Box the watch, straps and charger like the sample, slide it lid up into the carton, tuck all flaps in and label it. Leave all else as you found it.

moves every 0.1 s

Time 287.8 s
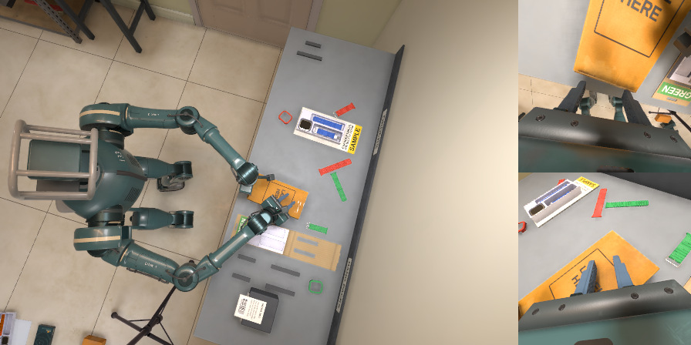C580 R532801278562562547562498422030e438764207 L491800294499600495479495402066e436755346

L509499497500498500500
L507501498501498500500
L505503498
hold
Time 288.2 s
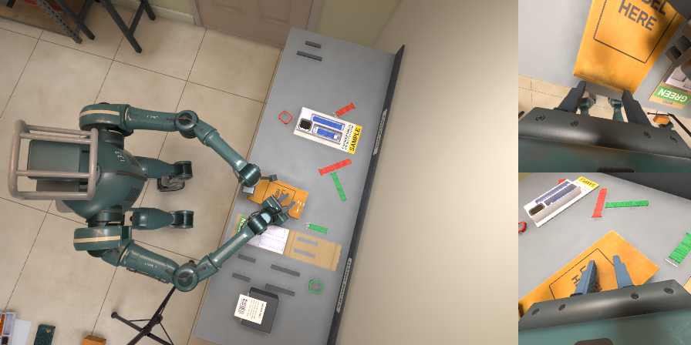C580 R532801278562562547562498422030e438764207 L492799293499600495481495402066e436754342

L502503500500499500500
L502506500
L501508500499500500500
L499508501
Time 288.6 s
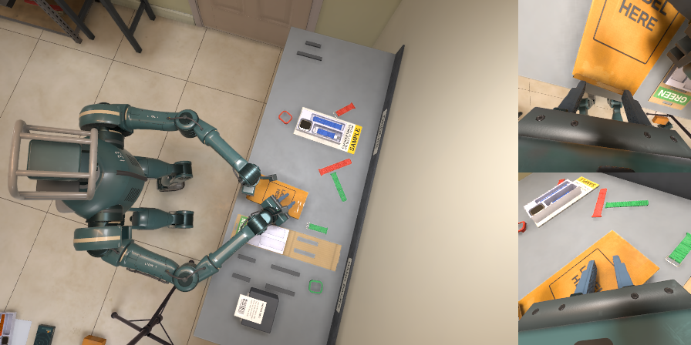C580 R532801278562562547562498422030e438764207 L492800293499600494481494402066e436755343

L497508502500500501500
L494506503
L492505504
hold
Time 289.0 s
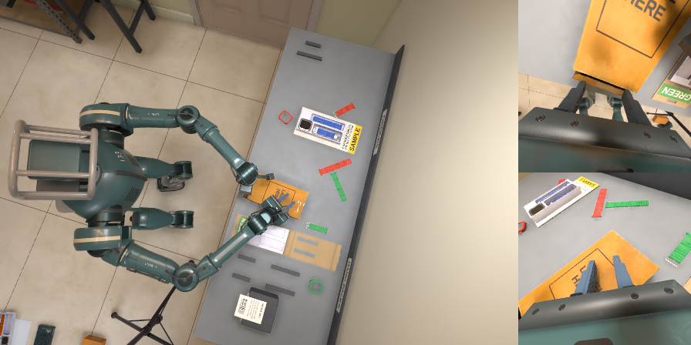C580 R532801278562562547562498422030e438764207 L490801294499600494481494402066e436756347

L499504501
hold
hold
hold
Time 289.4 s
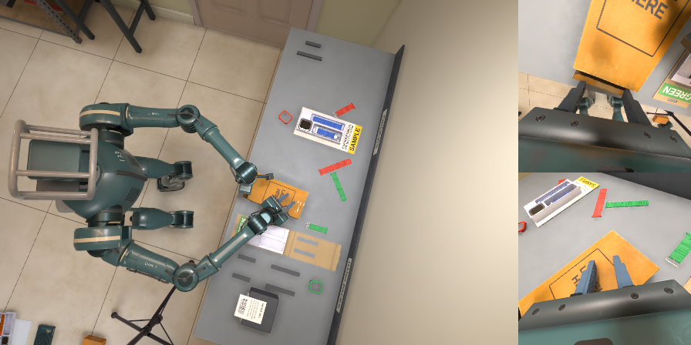C580 R532801278562562547562498422030e438764207 L489801294499600494481494402066e436756348

L500505501500501501500
L500506501
L501507501499502501500
L501507501499503501500
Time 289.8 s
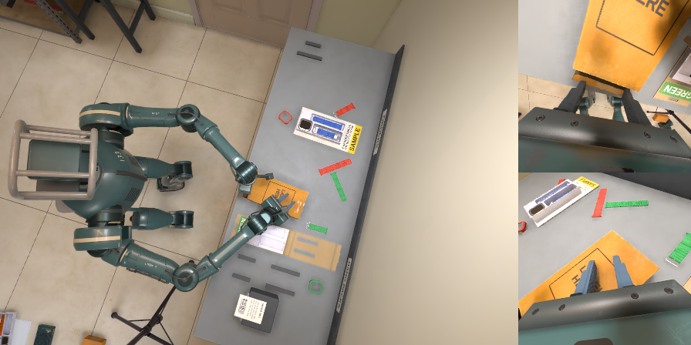C580 R532801278562562547562498422030e438764207 L489802294498600493480493402066e436757349

L500508501498503501500
L501509501496503502500
L502508500497506501500
L503507500499508500500
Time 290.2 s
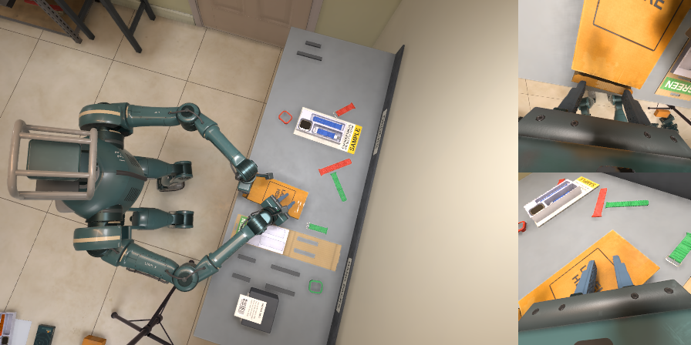C580 R532801278562562547562497422030e438764207 L488803294497599490473490404066e436758350

L504507500500509500500
L504507500499509500500
L503508500499509500500
L503509500500509500500
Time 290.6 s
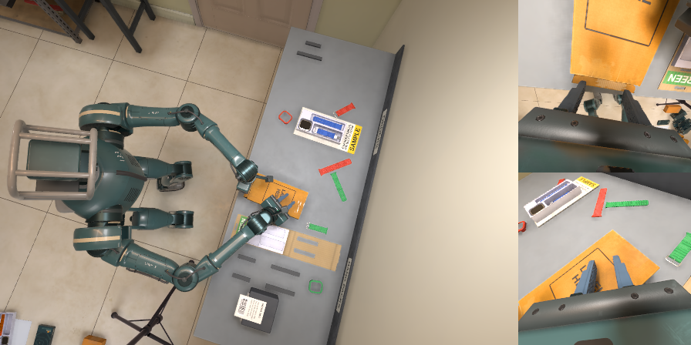C580 R532801278562562547562497422030e438764207 L489802294498600491464491407066e436757350

L503509500500509500500
L503509501500508500500
L502510501500508500500
L502510501501507501500
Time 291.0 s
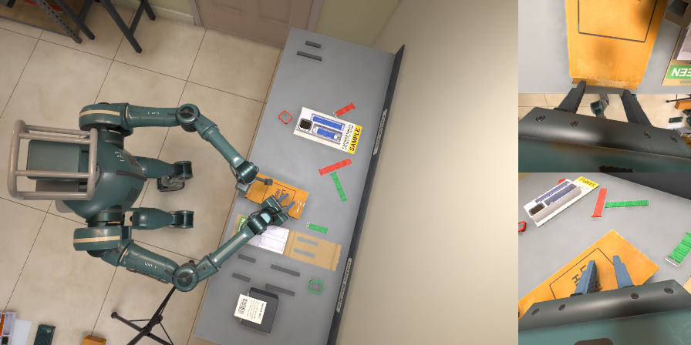C580 R532801278562562547562497422030e438764207 L489802295500600494453495412066e436757349

L502510500503505500500
L502511500506503499500
L501511501508502498500
L501510501507501499500
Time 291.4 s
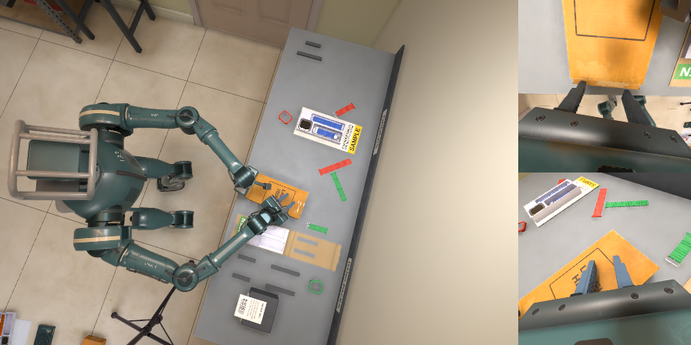C580 R532801278562562547562498422030e438764207 L489803295504600504450505414066e436756346

L502506500506498499500
L502502499504496499500
L503502499502493500500
L503501499500491500500
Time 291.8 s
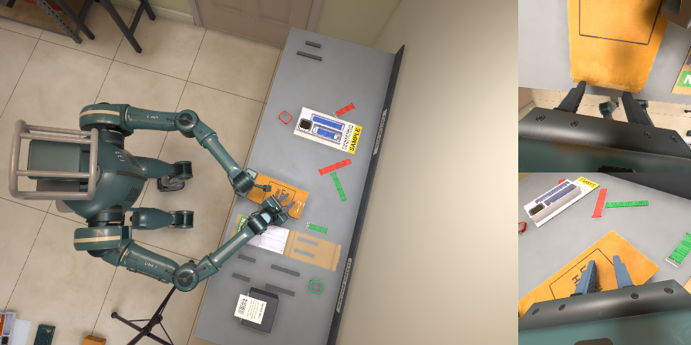C580 R532801278562562547562498422030e438764207 L490803294505599510455511411066e436755343

L503502498499491500500
L504502498499492499500
L503502499500495500500
L501501500499498500500
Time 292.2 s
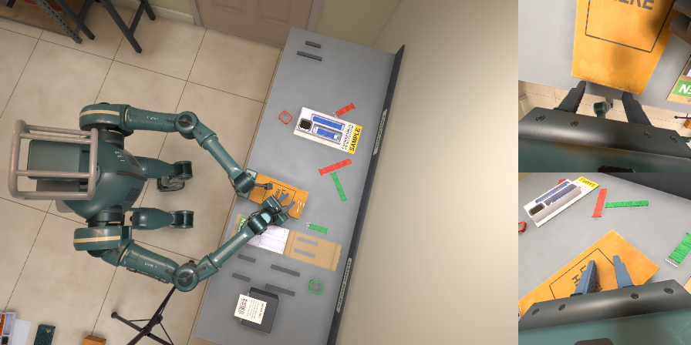C580 R532801278562562547562498422030e438764207 L490803294504599510465510407066e436755341

L496499502495500501500
L490496505492501502500
L485491507490501496500
L483486507490501490500
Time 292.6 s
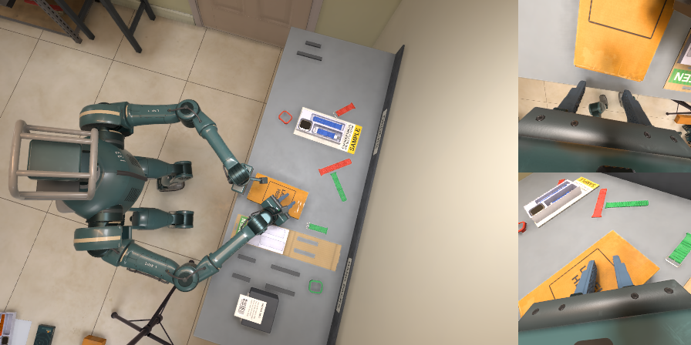C580 R532801278562562548562498422030e438764207 L485800296509600498464501407066e436755353

L484485507492501489500
L488489505494500491500
L494495502
L499499501499500499500
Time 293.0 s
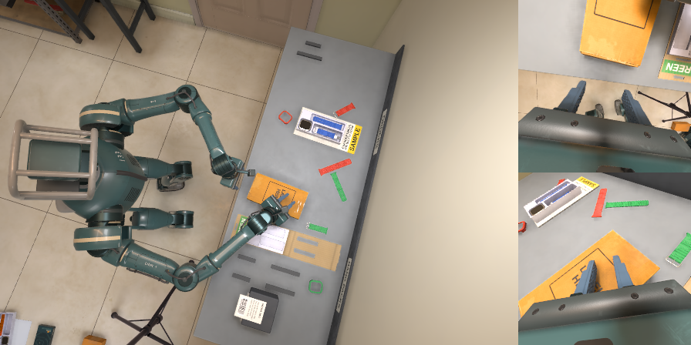C580 R532801278562562547562498422030e438764207 L481795298520598491464499407066e435754367

L501501500
hold
R500515499 L501501502
R500504499 L501495512499499498500
R499490499498500503539 L501488525497497494500
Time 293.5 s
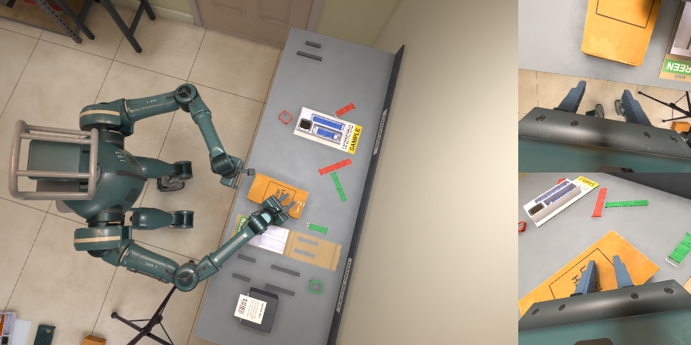C580 R532801277562563547562498422030e438764207 L480794300521597491464499407066e434754369

R499471499 L500482537496496491500
R497455496501501502500 L498480543496495489500
R491460484504506505490 L498481545496495489500
R485472473507510509500 L499484546497495489500
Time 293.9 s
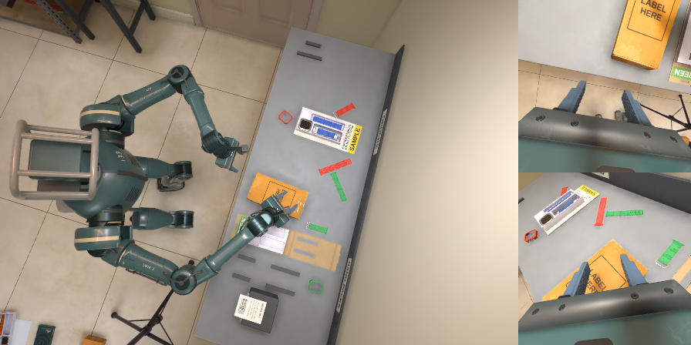C580 R530786275560565546559502419053e437757205 L480786317536592487471498404066e427753388

R481481467509512510500 L498485547497495488500
R480486466509513510500 L497486548497495488500
R480490466509513510500 L498488548497495488500
R481492466510513510500 L498489549497494488500
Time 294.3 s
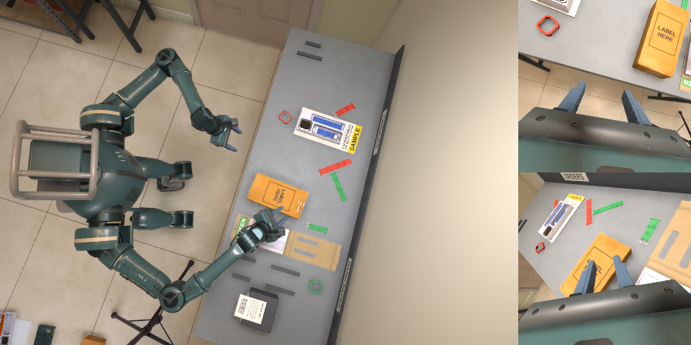C580 R523780262560567544544518412032e430754192 L479781335551585486477498403066e413754406

R480495466511513510500 L498490550497494488500
R480496466512513509500 L497491550498495488500
R481496466512512508500 L497492550498495488500e452502528
R481497465512512508500 L497494550498495487500
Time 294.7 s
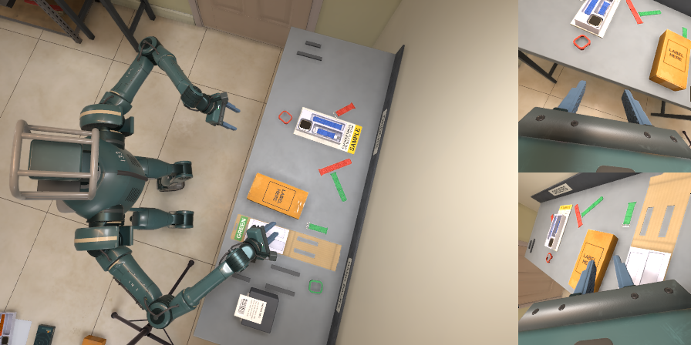C580 R514778246559568544520540411032e420754181 L478776358568572488485498401066e394757420

R481498466512513508500 L497496550499494487500
R481499466512513508500 L498499549499494488500
R481499466512513507500 L498501541499496490500
R481499466512513506500 L498502530499497492500
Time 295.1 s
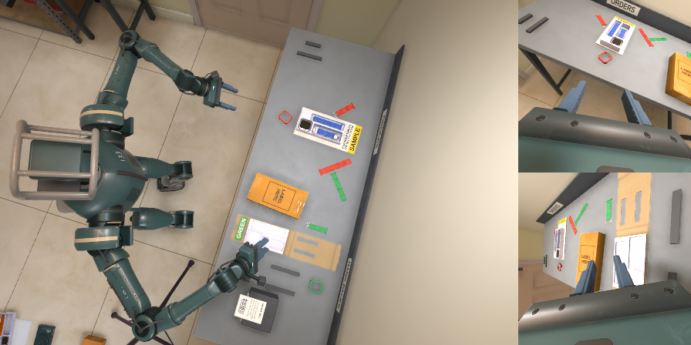C580 R505777232560566545499557418032e408756171 L477775378580559493493498400066e375758427

R481500466513513505500 L499501516
R482502466513512505500 L500501505
R482502465514512505500
R482502466514513504500 L500500500
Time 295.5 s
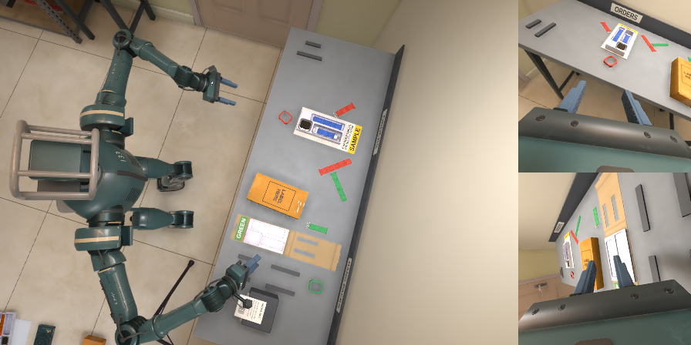C580 R497777218564562546480571432032e394758164 L477776383583556494494498400066e371759427

R481503465514513503500
R481503466513513503500
R482504465514513502500
R482505466514512501500
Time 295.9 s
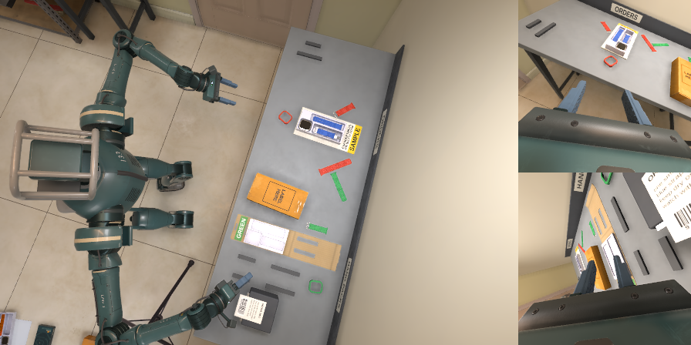C580 R489779203571555545466582454032e378758160 L477775383583556494494498400066e371759427

R482506465514512501500
R482507465514513501500
R482508464514513500500e466501500 Le500499500
R482510465514513499500e468503501
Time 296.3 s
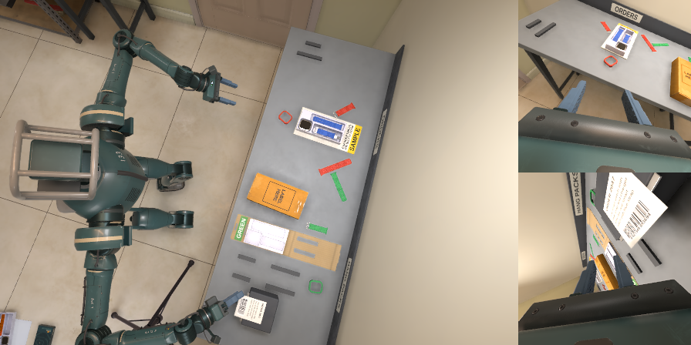C580 R481782188578546541459589479032e364757159 L477775383583556494494498400066e371758427

R482512465514513499500e470504502 Le500500500
R482514466514512499500
R485512470512510498500
R489510477509508499500
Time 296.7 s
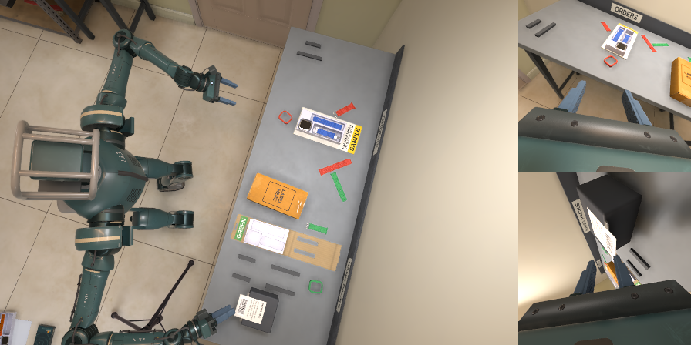C580 R474787175586536535459591505032e352759160 L477775383583556494494498400066e371758427

R494506488
R498502496501502500500
hold
R500500500500500500500
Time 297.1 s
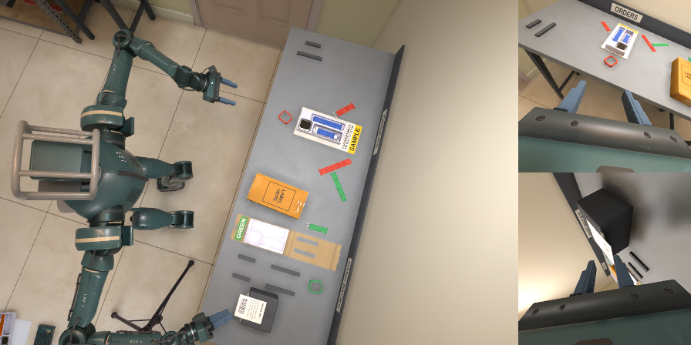C580 R473788171588535533460591510032e350760160 L477775383583556494494498400066e371758427

hold
hold
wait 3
L499499500
hold
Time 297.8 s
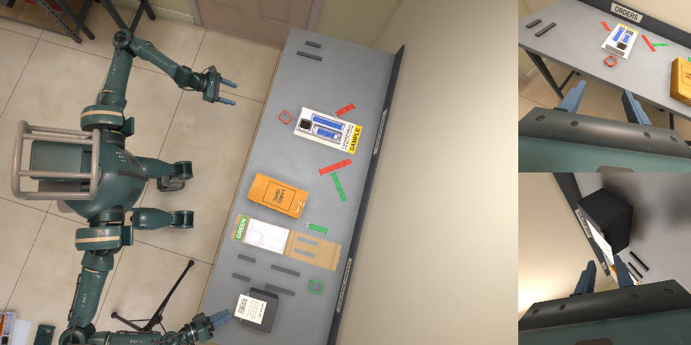C580 R473788171588535533460591510032e350760160 L476775383583556494494498400066e371758427

hold
hold
R506503503
R512507507501500500500
R515509508
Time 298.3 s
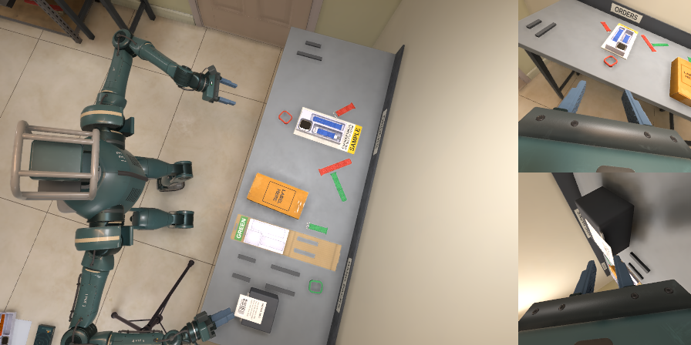C580 R475790173588535533460591510032e353760160 L476775383583556494494498400066e370758427

R515509508
R515508508501500500500
R513508507
R508505504
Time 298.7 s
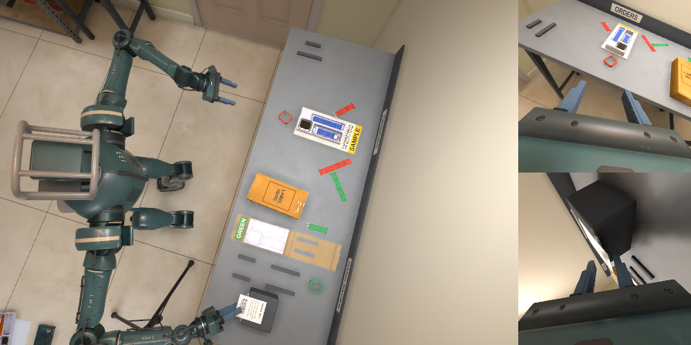C580 R481793176588534534460591511032e359760159 L476775383583556494494498400066e370758427

hold
hold
R500500500500500500468
hold
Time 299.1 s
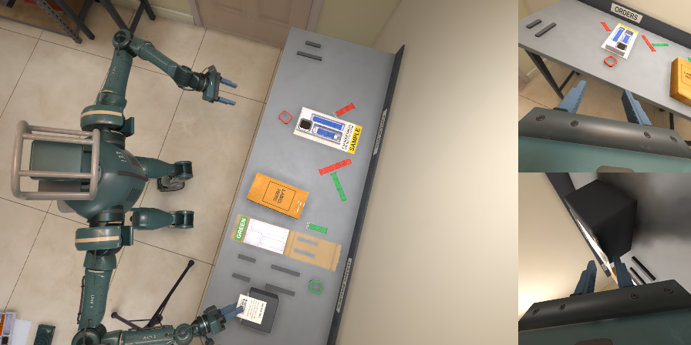C580 R482793176588534534460591512027e360760159 L476775383583556494494498400066e370758427

hold
hold
hold
hold
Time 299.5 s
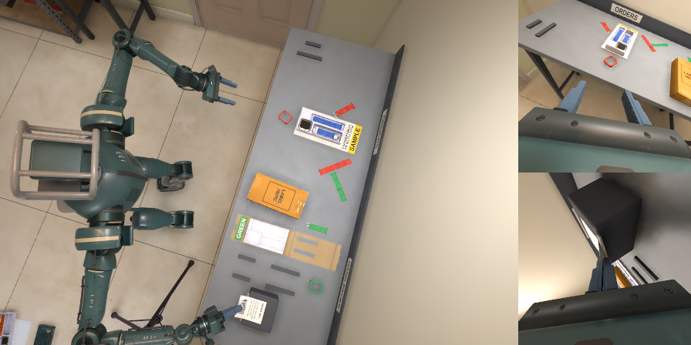C580 R482792176588533534461591511000e360760159 L476775383583556494494498400066e370758427

hold
hold
R497498501
R495490501
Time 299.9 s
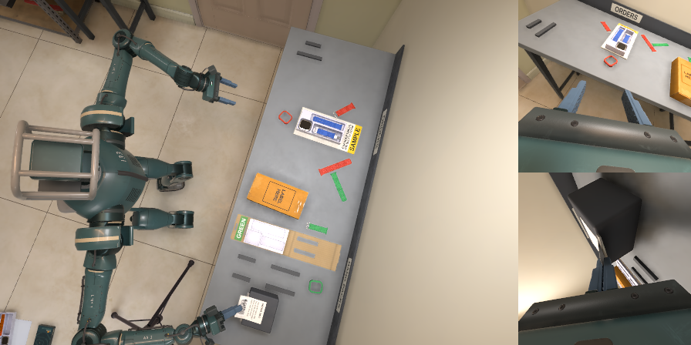C580 R482792176588534534461591511000e360760159 L476775383583556494494498400066e370758427

R492480502
R491475504
R492475514
R494475526e494490501
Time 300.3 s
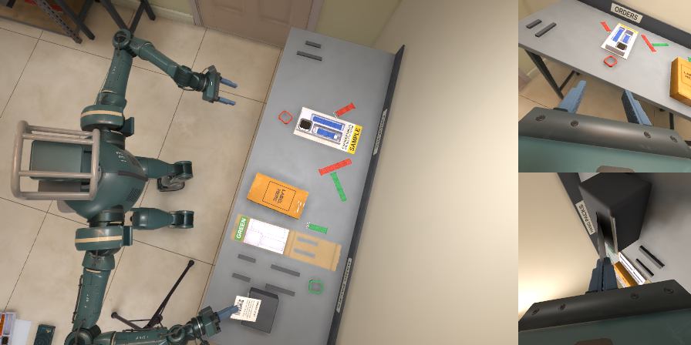C580 R479783179588534534460591512000e356757159 L476775383583556494494498400066e371758427

R501481537500501501500e504489500
R510488543e516489499
R514495544501501500500e521494498
R513498540e524500499
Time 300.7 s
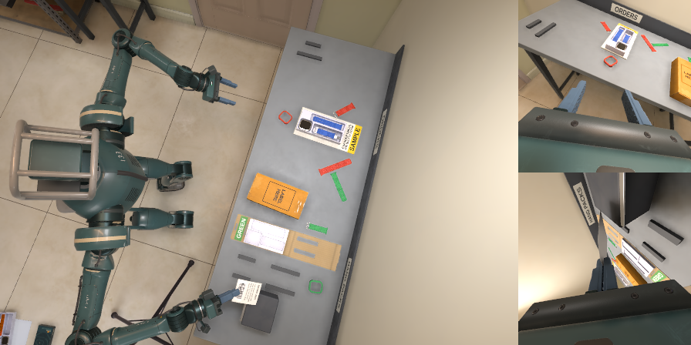C580 R481777196588535533459591512000e360753159 L476775383583556494494498400066e370758427

R513498540
R514499544500501500500
R516500548500502500500
R517500550
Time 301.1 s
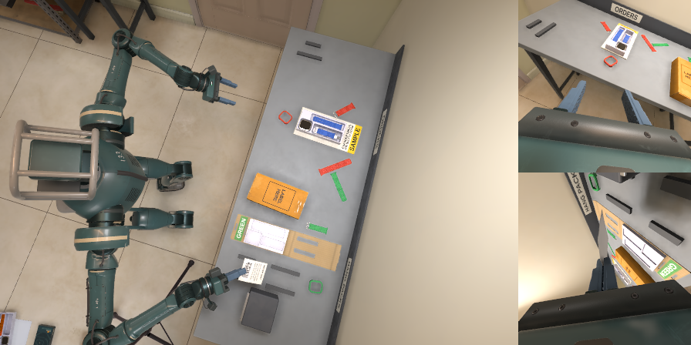C580 R486776211588535532460591512000e374757159 L476775383583556494494498400066e370758427

R517501551501502500500
R516502550
R516503550500502500500
R516505551
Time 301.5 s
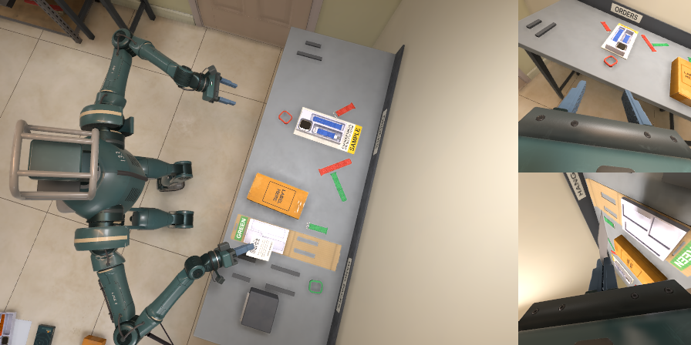C580 R494777236589534530460591513000e394765164 L476775383583556494494498400066e370758427

R516506551500501500500e550530531
R516506550500501500500e546536536
R516508549500502501500e543542544
R516509550e538537547
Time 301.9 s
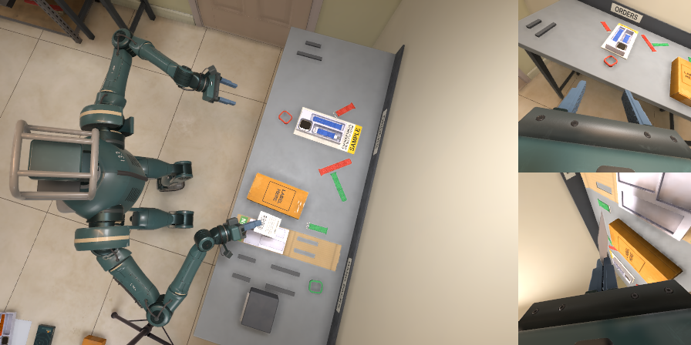C580 R501779257590534528461591514000e414779179 L476775383583556494494498400066e370758427

R516511551500501500500e534527548
R515511549500501500500e529516545
R514512548501501500500e528496537
R512511541501501500500e526470522
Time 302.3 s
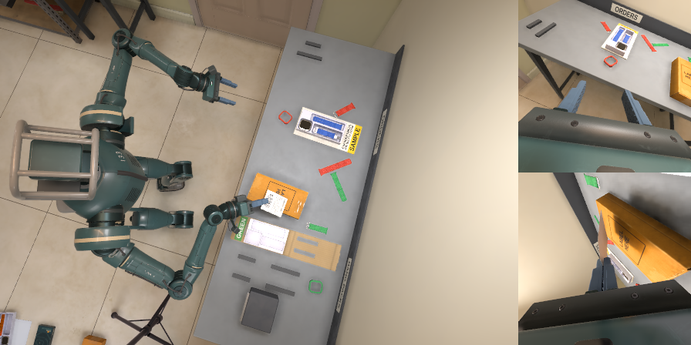C580 R508784278590535527461591515000e428786198 L476775383583556494494498400066e370758427

R509508530e521467516
R505503514
R501502504500500501500
hold
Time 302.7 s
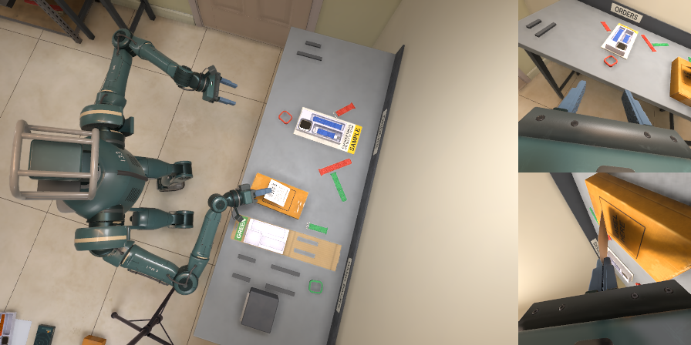C580 R511786286590535526461591515000e433778202 L476775383583556494494498400066e370758427

hold
hold
hold
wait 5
R500509499501500503500e498508501
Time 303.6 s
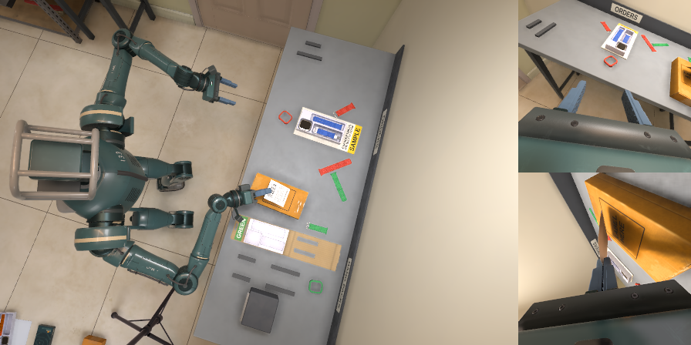C580 R511786286590535526460590515000e433778202 L476775383583556494494498400066e370758427

R501518498502500507500e496515502
R501521498503500510500e496518504
R501520498503500510500e496517505
R501516499503501510500e497513505
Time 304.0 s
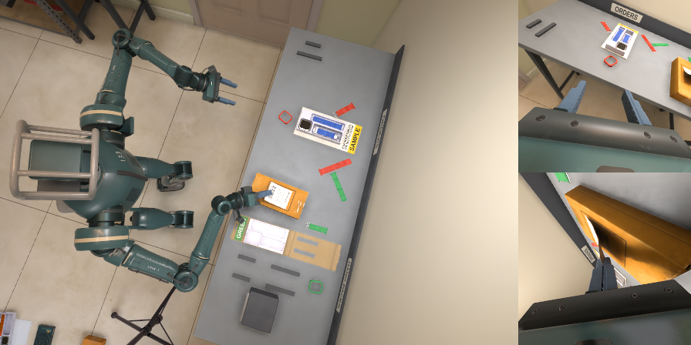C580 R511795285584546528448583519000e432784203 L476775383583556494494498400066e370758427

R500511499504501509500e499508505
R499507500504500509500e500505504
R499506500503500508500e500504503
R499505500503500508500e501502504
